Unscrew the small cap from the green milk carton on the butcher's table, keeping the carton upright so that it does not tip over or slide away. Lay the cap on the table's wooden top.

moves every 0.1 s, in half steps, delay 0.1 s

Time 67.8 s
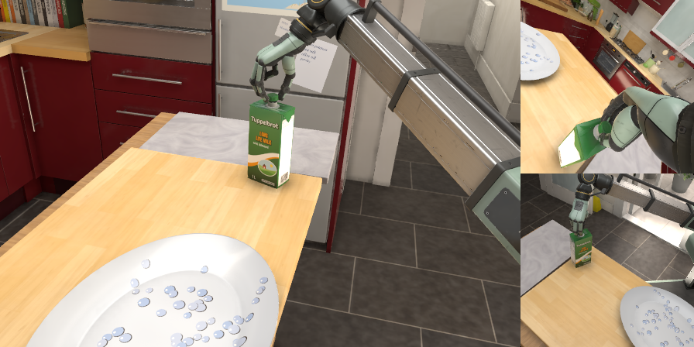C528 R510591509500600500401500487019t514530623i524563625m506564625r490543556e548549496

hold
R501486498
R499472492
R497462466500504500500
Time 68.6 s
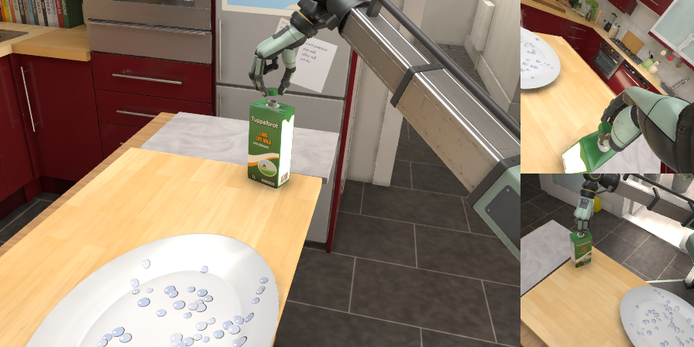C528 R508585498500600500400500492019t514530623i524563625m506564625r490543556e547545481

R488560379500526500500
R491588400500526500500
R493610423499526502500
R496624446499522502500
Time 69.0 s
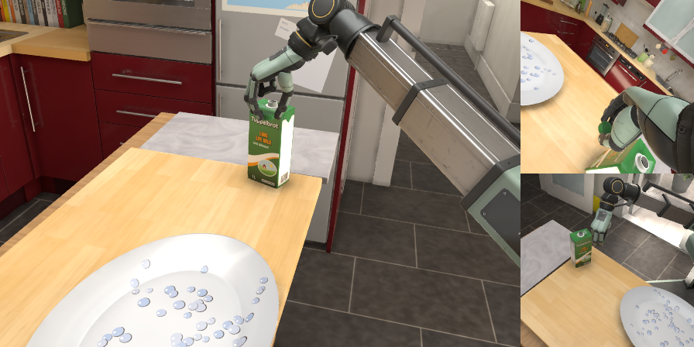C528 R506598477500600500400500508019t514530623i524563625m506564625r490543556e548557460

R499634465500520500500
R499638480500514500500
R499638489
R501624496
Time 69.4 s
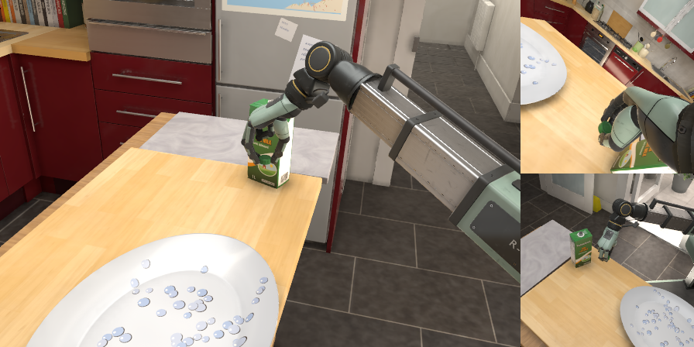C528 R506621472500600500402500517019t514530623i524563625m506564625r490543556e548577452

R501606498
R502580501
R502556501
R502532501
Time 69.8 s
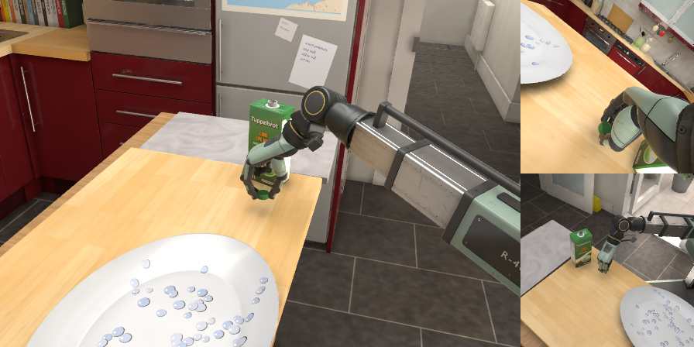C528 R506636472500600500402500517019t514530623i524563625m506564625r490543556e549590451

hold
R500502500
hold
hold
R502500501t503517495
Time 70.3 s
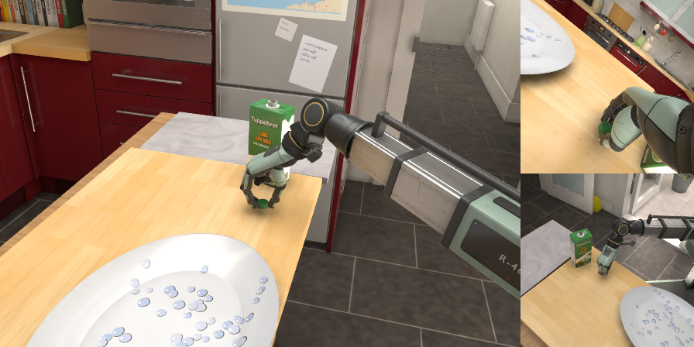C528 R506639472500600500402500517019t514530623i524563625m506564625r490543556e549592451

R502506501
R502510501
R499512502t502511497i499493498m500495499
R499512502
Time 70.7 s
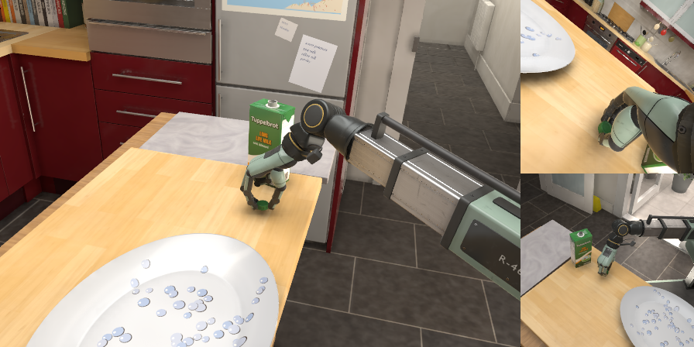C528 R506640472500600500402500517019t515529624i524564625m506564625r490543556e549593451

R500512500
R502512501
R502512501
R502512501
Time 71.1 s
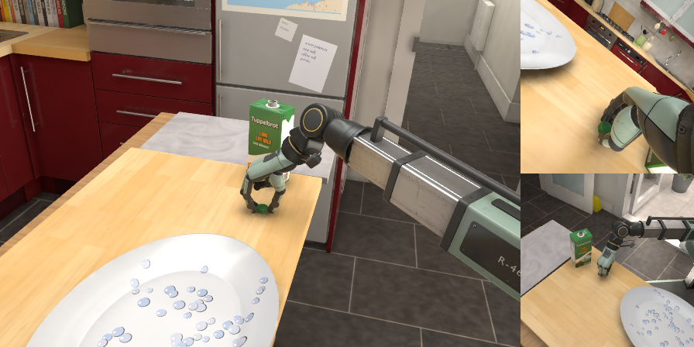C528 R506642472500600500402500517020t516529624i524564625m506563625r490543556e549594451

R502498501t501514496i498492498m500494498
hold
hold
hold
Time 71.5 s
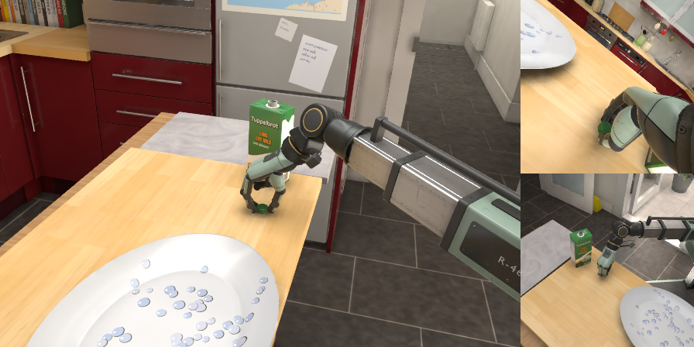C528 R506642472500600500402500517020t516529624i523564625m506563625r490543556e549594451

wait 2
Rt500509498i499495499m500496499
Rt500501500i500499500m500499500
Rt500499500i500501500m500501500
hold
Rt500500499i500501500m500501500
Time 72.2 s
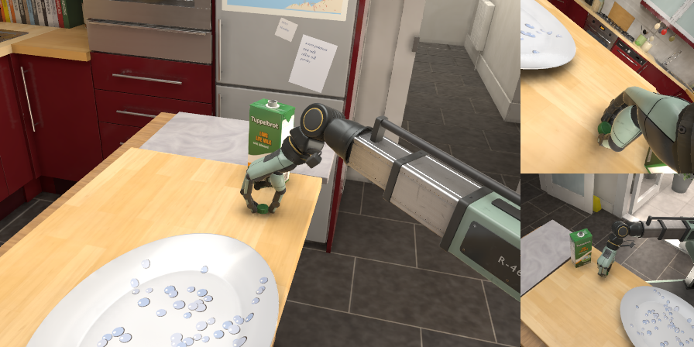C528 R506642472500600500402500517023t515527624i523565625m506565626r490543556e549594451

Rt500499500i500501500m500502500
Rt500496500i500505500m500505500
Rt500494501i500507500m500508500r500499504
Rt500496501i500505500m500505500r500499505
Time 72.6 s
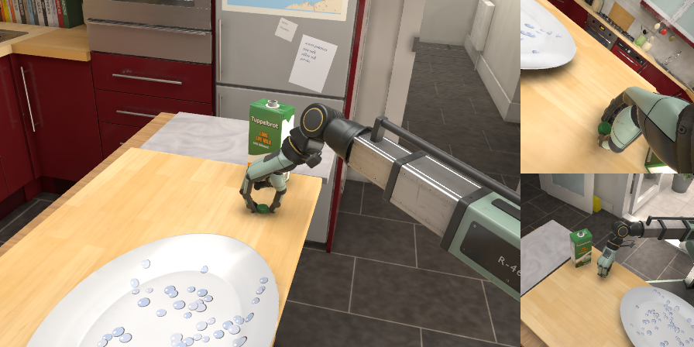C528 R506642472500600500402500517028t515525624i523568625m506568625r490543556e549594451

Rt500499500r500499505
R500496500t500499500i500502500m500502500r500499505
R500488500t500495500i500505500m500505500r500499505
R500472500t500491500i500508500m500508500r500499504
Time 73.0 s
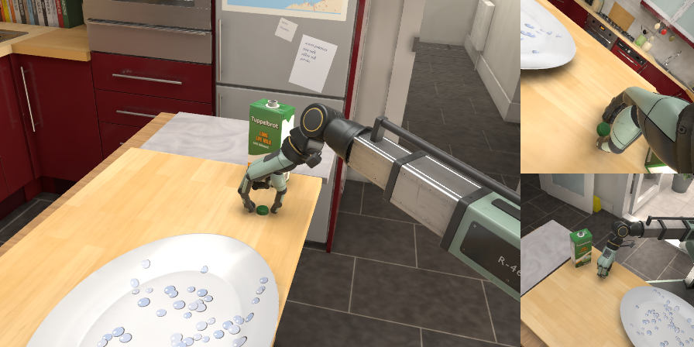C528 R506641472500600500402500517038t515521624i523573626m506573625r490541564e549594451

R500452500t500489500i500510500m500510500
R500430497t500490500i500509500m500509500
R500408494
R499396489m500503500
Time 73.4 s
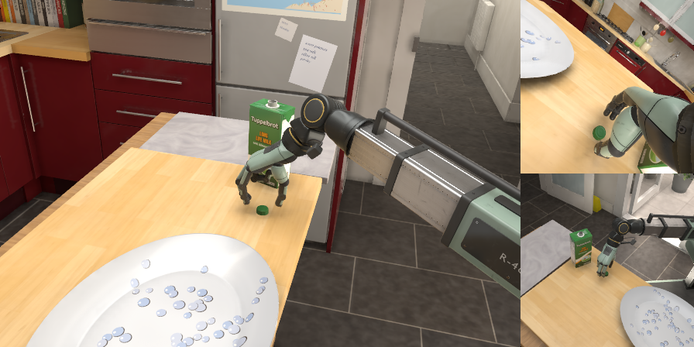C528 R506631471500600500402500517060t515509624i523584626m506584625r490540566e549585451

R499388483
R499396480
R499412480
R500436484
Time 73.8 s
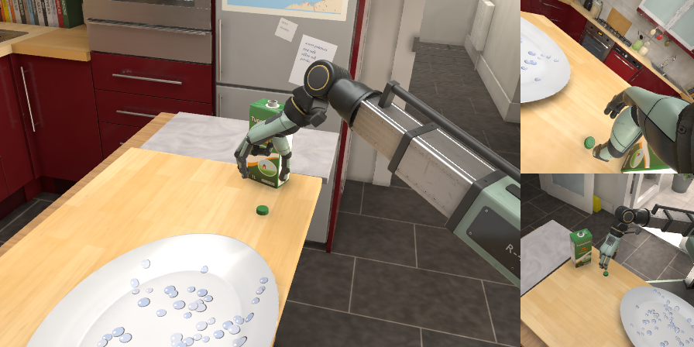C528 R505616469500600500402500518062t515508624i523585626m506585625r490540566e548571448

R499464492
hold
R500496500
hold
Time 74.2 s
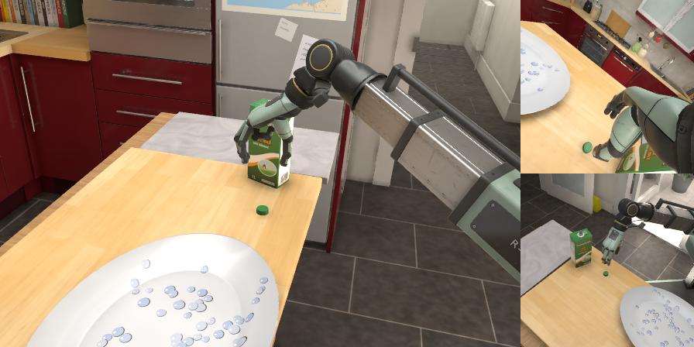C528 R505610467500600500402500517062t515508624i523585626m506585625r490540566e548567447

hold
hold
hold
hold
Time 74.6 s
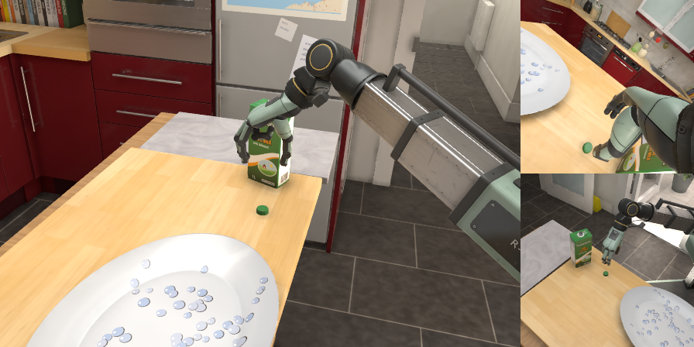C528 R505609467500600500402500517062t515508624i523585626m506585625r490540566e548567447

hold
hold
hold
hold
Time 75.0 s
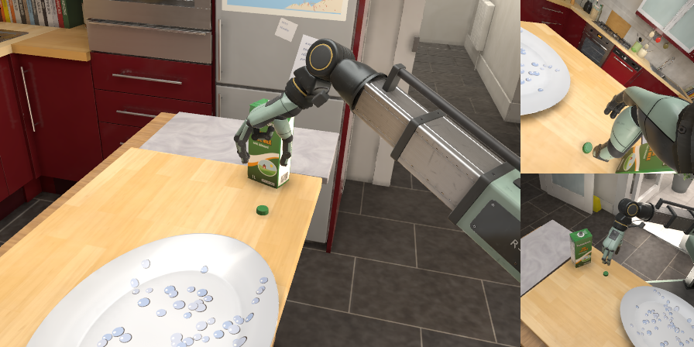C528 R505609467500600500402500517062t515508624i523585626m506585625r490540566e548567447

done
